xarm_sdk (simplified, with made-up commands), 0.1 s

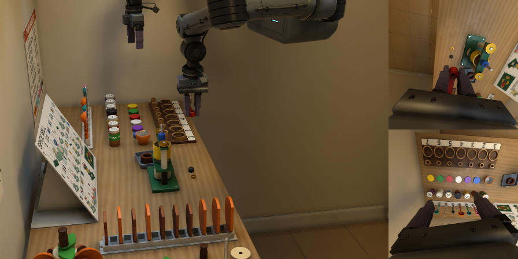R 361 -534 344, 0 0 -100, 0 100 0, 94. L 353 12 239, 1 0 -100, 97 -24 1, 23. Base. Camera 1014 1463 868, -38 -83 -40, -91 41 1
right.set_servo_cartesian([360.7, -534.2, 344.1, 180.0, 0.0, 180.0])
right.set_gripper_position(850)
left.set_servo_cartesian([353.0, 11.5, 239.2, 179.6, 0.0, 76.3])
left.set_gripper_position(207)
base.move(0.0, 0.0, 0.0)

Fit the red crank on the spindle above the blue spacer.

right.set_servo_cartesian([360.9, -534.3, 344.2, 180.0, 0.0, 180.0])
left.set_servo_cartesian([398.7, 6.0, 256.2, 179.6, 0.0, 76.4])
left.set_gripper_position(0)
